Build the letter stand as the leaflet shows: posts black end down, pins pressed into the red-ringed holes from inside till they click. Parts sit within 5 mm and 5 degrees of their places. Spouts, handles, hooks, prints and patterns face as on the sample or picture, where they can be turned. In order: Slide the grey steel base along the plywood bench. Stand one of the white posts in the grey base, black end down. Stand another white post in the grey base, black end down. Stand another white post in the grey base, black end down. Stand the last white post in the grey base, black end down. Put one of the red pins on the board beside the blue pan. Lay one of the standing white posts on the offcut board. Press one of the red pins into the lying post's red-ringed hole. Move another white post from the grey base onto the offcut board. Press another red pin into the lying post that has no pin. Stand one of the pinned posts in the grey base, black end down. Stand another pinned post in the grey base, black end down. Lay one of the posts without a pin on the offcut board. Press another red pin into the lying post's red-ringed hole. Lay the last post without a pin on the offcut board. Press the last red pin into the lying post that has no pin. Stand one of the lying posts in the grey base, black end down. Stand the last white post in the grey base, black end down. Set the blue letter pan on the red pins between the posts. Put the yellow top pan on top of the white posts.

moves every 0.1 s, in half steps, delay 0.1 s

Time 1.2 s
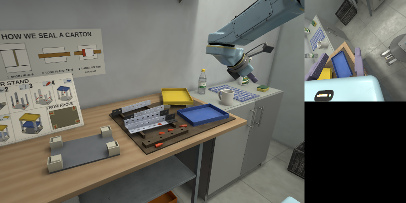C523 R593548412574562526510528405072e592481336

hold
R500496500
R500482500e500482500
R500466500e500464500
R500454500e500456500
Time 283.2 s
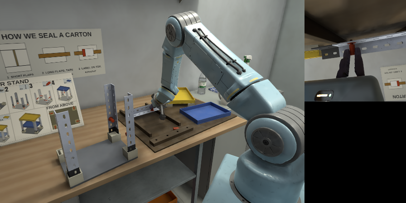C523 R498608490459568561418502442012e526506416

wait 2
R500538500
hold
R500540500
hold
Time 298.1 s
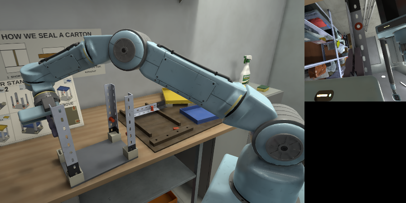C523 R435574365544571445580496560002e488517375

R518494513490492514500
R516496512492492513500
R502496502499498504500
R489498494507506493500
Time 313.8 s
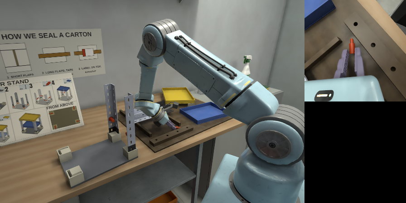C523 R527617447570571508512499401019e508511404

hold
hold
R500500498500512500500
R500500498500520500500
R502500502500514500500
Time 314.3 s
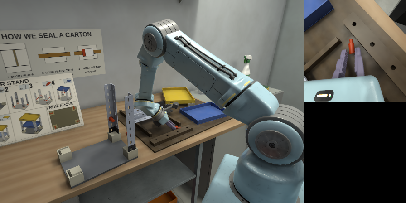C523 R527617447570571504507500400019e509512404

R504500499500506500500
R504500499
hold
hold
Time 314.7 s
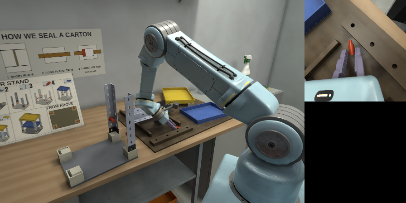C523 R528617447570571501502500400019e509512406

hold
R500500500500500500481
hold
hold
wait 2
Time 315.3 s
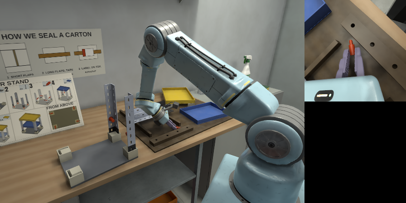C523 R528617447570571501502500400013e509512406

hold
hold
hold
R500492502
R498482502
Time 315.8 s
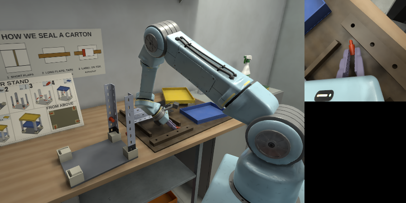C523 R528617447570571501502499400012e510512406

R497472505503502506500
R495468505506504511500
R493472509511506519500
R488478512514508526500
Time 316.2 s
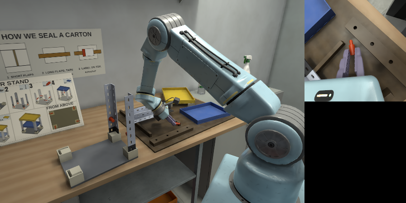C523 R527610448564577503499504400012e514505404

R484484513515510530500
R483490511515512532500
R483494511517512532500
R483496509517514532500
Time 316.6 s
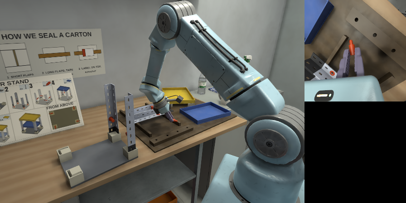C523 R524608451548588507490513401012e519499403

R483498509517514532500
R483498509517512532500
R483498511515514532500
R481496511515514532500
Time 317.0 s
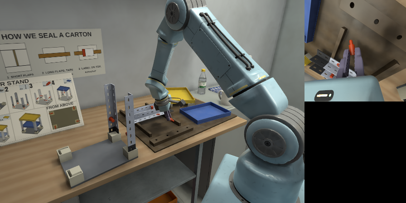C523 R520607452527595515477521405012e526493402

R483498511515514532500
R481496511515516532500
R484496514515516532500
R484494514515516530500
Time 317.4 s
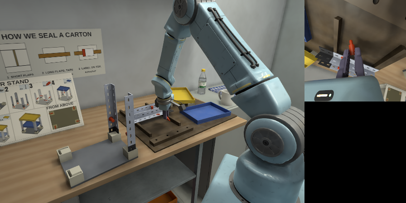C523 R516607455505597524460524411012e531489403

R484492516513516530500
R485492518513516532500
R487492522513518532500
R485488522513518530500
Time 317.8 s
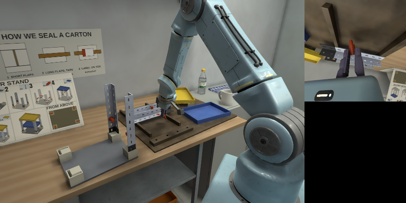C523 R512605459484592535442520421012e538487405

R486486526513518530500
R486484530513518530500
R487480536511518531500
R488476540511518531500
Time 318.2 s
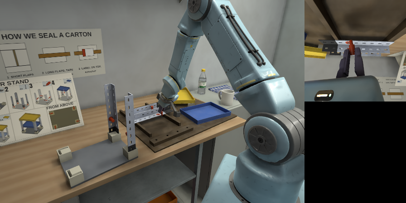C523 R509602465471584545430513430012e542487407

R490474544511518531500
R490480542510516529500
R493496537507514521500
R494512527506510515500
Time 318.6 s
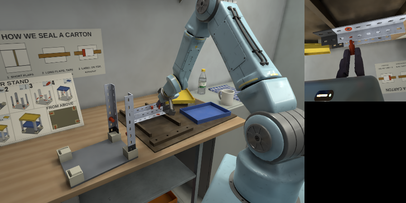C523 R507597474460573555420501440012e550488412

R496526515
R499536506
R500530502
R500520498
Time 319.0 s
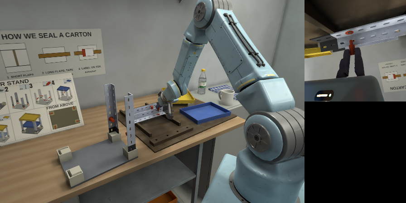C523 R507603477458570558418498443012e549495418

hold
R500504500
R500500500
hold
hold
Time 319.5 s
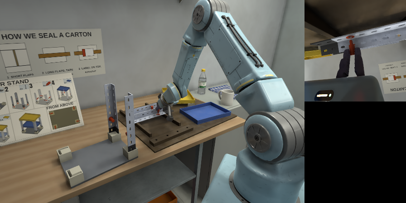C523 R507604477458570558418498443012e549496419

R500504500
R502508498500500502500
R502512498
R502512500
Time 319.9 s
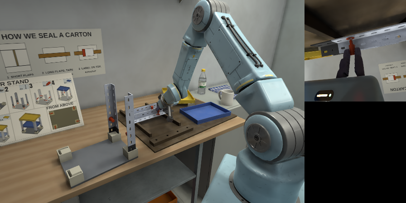C523 R507606477458570558418498443012e549496419

R500514500
R500514500
R500514500
R500516500
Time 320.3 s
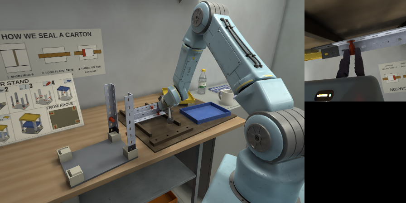C523 R507607477457569559418498443012e548498421

hold
hold
R500516500
R500518500
R500522500
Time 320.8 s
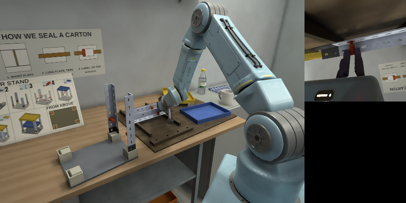C523 R507608477457568559418498443012e548499421

R500522500
R498526500
R498530500
R498534500
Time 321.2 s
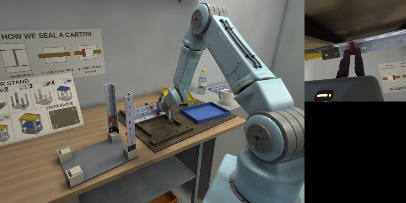C523 R507608477457568560418499443012e548499422

R498536500
R498538500
R498540500
hold
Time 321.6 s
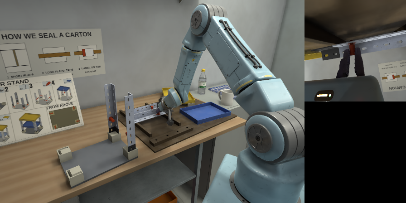C523 R507609477457567561418499443012e548500422

hold
R500526498
R500522498494500499500
R500514500
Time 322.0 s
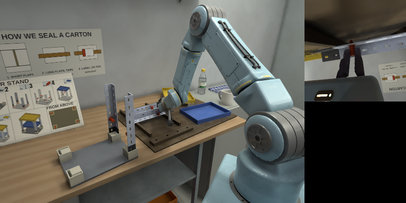C523 R507610477457567560418499442012e547500422

R500508500498500500500
R500502500
R500500500500500500500
R500498500
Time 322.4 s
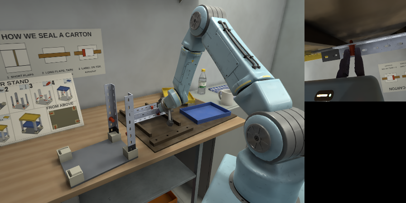C523 R507610477457567560418499442012e548500422

hold
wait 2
R500498500500500502510
R500498500500500502507
R500500500500500500500
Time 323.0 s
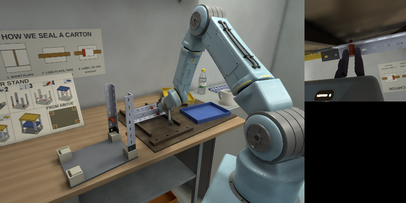C523 R507609477456567560418499442020e548500422

hold
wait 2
R500498498
R501494496
R504484489
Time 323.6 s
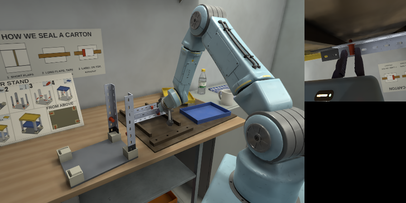C523 R507609477456567560418499442019e548499422

R506474487500498498500
R504470487497492494500
R502474490496484488500
R499484494494478485500
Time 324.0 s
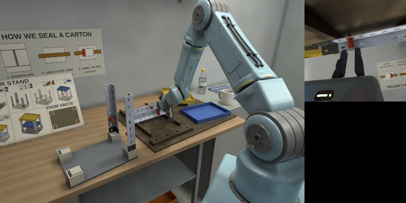C523 R508604475456568559420500440019e549495418

R498494500493474481500
R496500503493472477500
R494502503493470477500
R494502503495470477500
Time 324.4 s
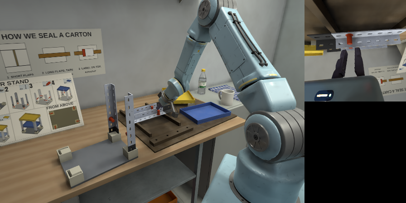C523 R507602474457577547433508426019e553492417

R496502503495470477500
R494502499495470477500
R498500500495470477500
R496502501496470476500
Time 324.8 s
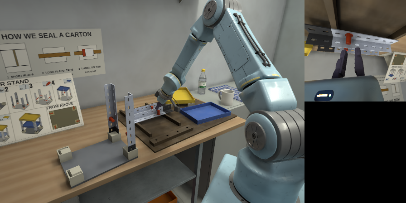C523 R506602474462586535453515413019e558494420

R496502499496472476500
R496500499496472476500
R496500499498472476500
R496502499500472474500
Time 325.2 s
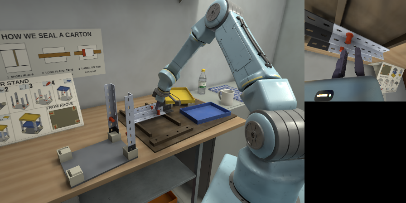C523 R505603475474593524480519404019e560498424

R495500497500472474500
R496498499500472474500
R496498499500474472500
R495500495502474471500
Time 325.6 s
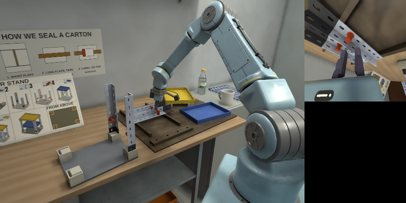C523 R505603474486597521501521402019e557499424

R495500495502474471500
R495498497502476471500
R493498497504478471500
R495496497506478469500
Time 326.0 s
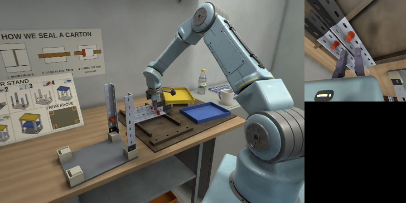C523 R503602473504598521525520405019e548500422

R493496495505478467500
R491496493505480467500
R489496494505484467500
R487494494507486467500
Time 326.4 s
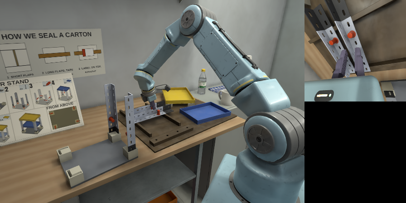C523 R502602472523594527544515411019e537501418

R483494496507486465500
R482496499509490462500
R478496501509494464500
R478502501508496471500
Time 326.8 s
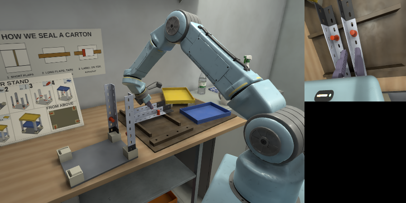C523 R499600472543583535555507416019e524506414

R480506501506498475500
R486510502506500483500
R492510503503500492500
R498506502
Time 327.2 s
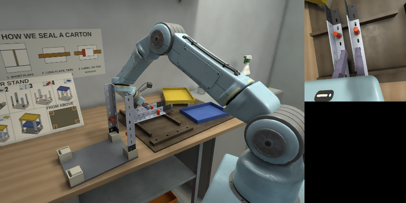C523 R494602472558571540557500418019e512514410

hold
hold
hold
R500510500
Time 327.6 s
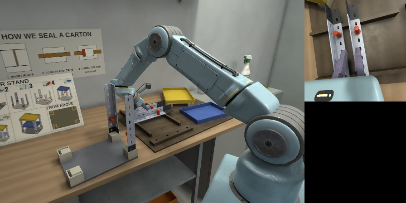C523 R494602472558571540557500418019e512515410

R500520500
R499530504
R497534505
R497528505
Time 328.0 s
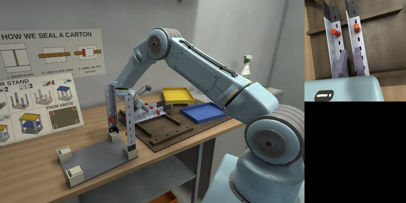C523 R494606472558571540556500417019e511518411

R497518505
hold
hold
hold
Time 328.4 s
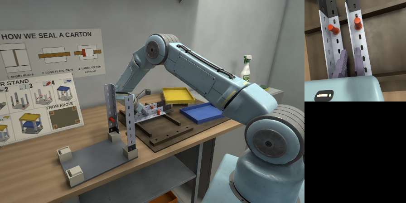C523 R493610473558571540556500417019e510521412

R500500500500500500480
hold
hold
hold
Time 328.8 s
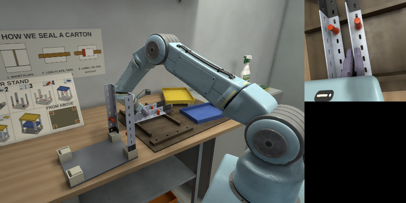C523 R493610473558571540557500418002e510521412

hold
hold
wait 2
R502492500
R502480500
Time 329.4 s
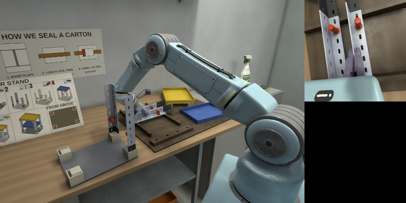C523 R493610473558571540557500418002e510521412

R501458504502498502500
R499444506505494503500e519460493
R494438511509490505500
R486440516511486508500
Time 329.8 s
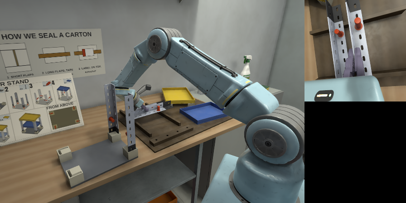C523 R493603474556572542558502419002e513515411

R479446519514480514500
R475450522519476517500
R472456516517474520500
R467456511515472522500
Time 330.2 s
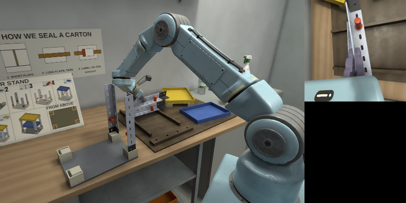C523 R488590479539571559570519431002e519503407

R470454504513474522500
R470454500511474523500
R465454495509472523500
R466456491507472523500
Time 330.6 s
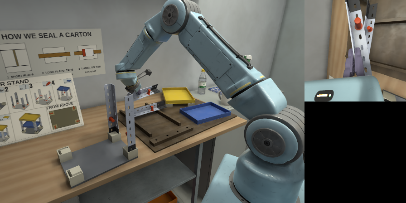C523 R482581479517570569577535446002e523496403

R465458485505474523500
R465456481504472526500e541466488
R464456475500472524500
R466458473497472523500
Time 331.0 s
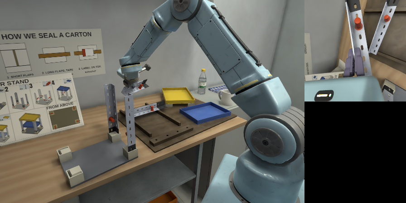C523 R474572476488568573578551465002e531487400

R463458467495472523500
R464460465493472523500
R464460461491470522500
R466462459491472520500
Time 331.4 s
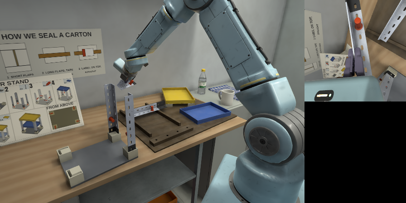C523 R466562468459566563574565480002e541481397

R470468464490476516500
R480476473492482511500
R480482475493484509500e497490482
R480480471491484509500e472486458
